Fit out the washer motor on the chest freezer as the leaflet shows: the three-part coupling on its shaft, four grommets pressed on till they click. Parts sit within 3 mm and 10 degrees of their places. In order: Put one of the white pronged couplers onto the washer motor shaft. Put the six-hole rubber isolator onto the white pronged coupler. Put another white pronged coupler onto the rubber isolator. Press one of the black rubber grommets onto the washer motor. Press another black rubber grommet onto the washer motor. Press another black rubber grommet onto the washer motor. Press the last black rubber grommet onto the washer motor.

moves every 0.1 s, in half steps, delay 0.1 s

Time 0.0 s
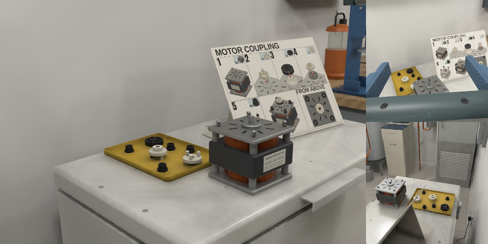C517 R559507421470508595595497531110e635468423

hold
R495504509498500499500
R487512521494500498500
R473528543486500495500e477494538
R460542566477500493500e470494559
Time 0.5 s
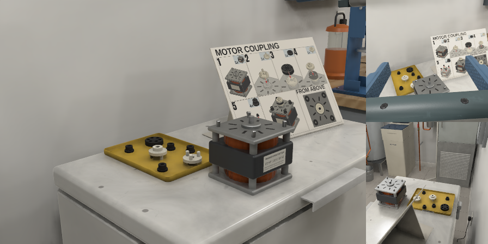C517 R558508423470509595595497531110e634468424

R452552583468500491500
R449556586462500488500
R450558581460500488500
R450556581460500488500
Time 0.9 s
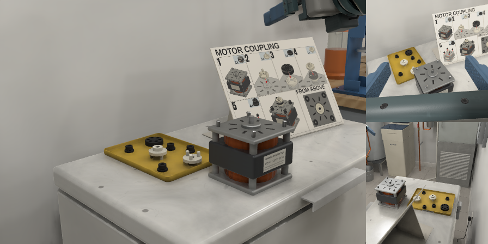C517 R548519439472533590595497531110e629467436

R450556581460500488500
R450556581460498488500e495502536
R451556577462498488500e495500509
R455552572468498488500e495500469
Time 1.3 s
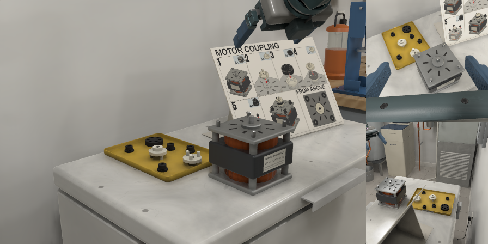C517 R538530455476559577595498531110e628467444

R465536555478500492500e495500439
R477522536487500497500e493502441
R486512519e495502461
R493504508497498500500e499502483
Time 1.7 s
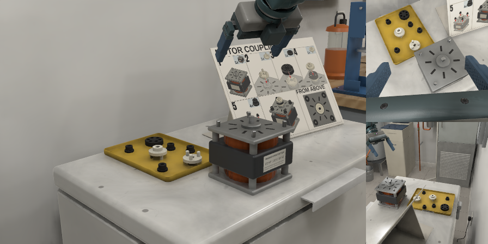C517 R531537466479570568595498531110e627467435

hold
hold
hold
R494508510497500500500
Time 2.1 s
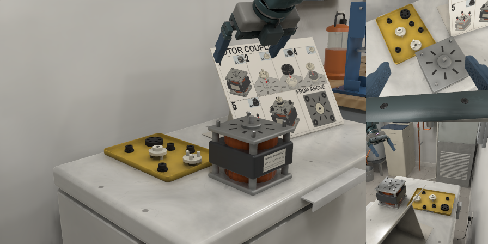C517 R531537466479571567595498532110e627467432

R486518522494500498500
R476534540487498494500
R466550550480496493500
R460562564473496492500e421522463
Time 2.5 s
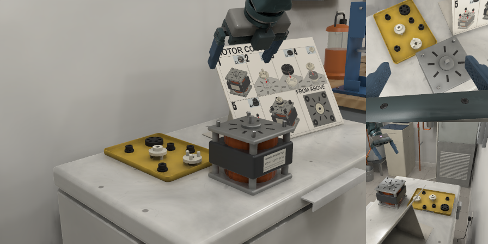C517 R527542471480575563594498533110e623468426

R456568565468496491486e402530472
R456568560465496488500e396532497
R458566557465496488471e401532531
R463566555464494490500e407532551
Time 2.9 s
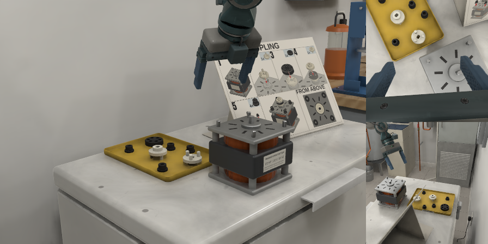C517 R520554483484587547594498535096e605474420

R464570553464494490487
R464576551464494487500
R464580551464496487500
R466586548467496487500
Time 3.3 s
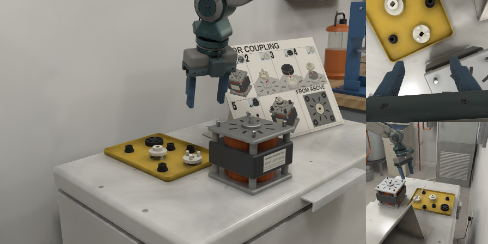C517 R512569494491597524593499538066e585482432

R470588543470496489500
R477588533477496493500e434564560
R483580522486498495497
R491562511491498498500
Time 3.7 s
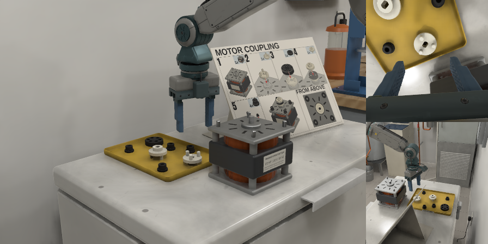C517 R506587503499600504592500540066e569495447

R496540505
R500520503
hold
hold
